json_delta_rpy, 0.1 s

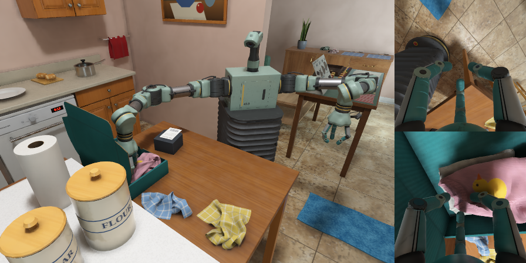R 453 -674 69, 8 -8 -99, 4 100 -8, 44, tips 0 -30 147, 26 15 147, -26 15 147. L 434 277 130, 0 1 -100, 86 50 0, 36, tips 0 26 146, 23 -13 147, -23 -13 147. Base. Camera 1279 -454 710, -86 9 -50, 11 99 -1

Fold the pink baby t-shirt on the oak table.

{"right": {"position": {"x": 0.4, "y": 0.3, "z": -1.6}, "rotation": {"roll": 0.9, "pitch": 0.7, "yaw": -2.5}}}
